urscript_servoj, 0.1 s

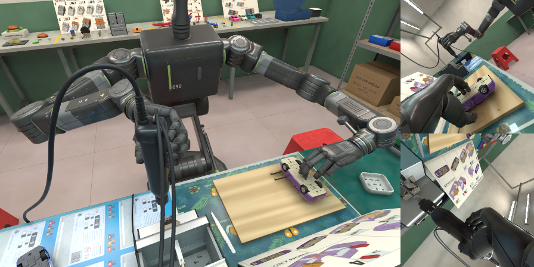R joints 85 53 -62 126 13 -54 -26, 612 -177 1037, 94 -33 4, 33 94 -6, 35, tips 15 21 124, 22 71 125, 4 71 125, -12 71 122, -28 70 109. L joints 72 49 -53 61 134 -84 -87, 566 260 796, 3 -50 -87, 0 87 -50, 48, tips 15 -16 124, 24 -78 125, 6 -79 125, -10 -40 66, -22 -39 60. Torso joints 149. Base. Camera 907 -180 1312, -76 22 -61, 29 96 -2
servoj([1.4853, 0.9248, -1.0797, 2.1915, 0.2274, -0.9466, -0.4598]) # right
rq_move(162) # right
set_thumb([0.015, 0.021, 0.124]) # right
set_index([0.022, 0.071, 0.125]) # right
set_middle([0.004, 0.071, 0.125]) # right
set_ring([-0.012, 0.071, 0.122]) # right
set_little([-0.028, 0.070, 0.109]) # right
servoj([1.2598, 0.8565, -0.9231, 1.0719, 2.3305, -1.4736, -1.5186]) # left
rq_move(128) # left
set_thumb([0.015, -0.016, 0.124]) # left
set_index([0.024, -0.078, 0.125]) # left
set_middle([0.006, -0.079, 0.125]) # left
set_ring([-0.010, -0.040, 0.066]) # left
set_little([-0.022, -0.039, 0.060]) # left
set_torso([0.149])
set_base([0.000, 0.000, 0.0000])

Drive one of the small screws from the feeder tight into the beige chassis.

servoj([1.4915, 0.9207, -1.0812, 2.1858, 0.2340, -0.9460, -0.4677]) # right
rq_move(203) # right
set_thumb([0.009, 0.057, 0.110]) # right
set_index([0.021, 0.052, 0.120]) # right
set_middle([0.004, 0.061, 0.122]) # right
set_ring([-0.012, 0.066, 0.121]) # right
set_little([-0.029, 0.067, 0.109]) # right
servoj([1.2552, 0.8527, -0.9413, 1.0698, 2.3010, -1.4647, -1.5148]) # left
rq_move(167) # left
set_index([0.024, -0.078, 0.126]) # left
set_middle([0.006, -0.063, 0.123]) # left
set_little([-0.021, -0.039, 0.060]) # left
